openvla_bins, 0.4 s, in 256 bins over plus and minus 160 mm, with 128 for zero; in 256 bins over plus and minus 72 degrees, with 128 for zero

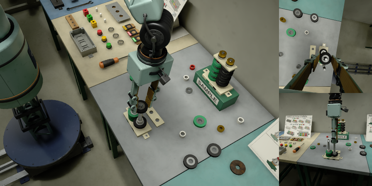R 7 40 959, -12 64 76, -86 31 -40, 53. Camera 970, 0 -59 -81

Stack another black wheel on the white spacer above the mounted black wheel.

125 134 134 132 135 123 66
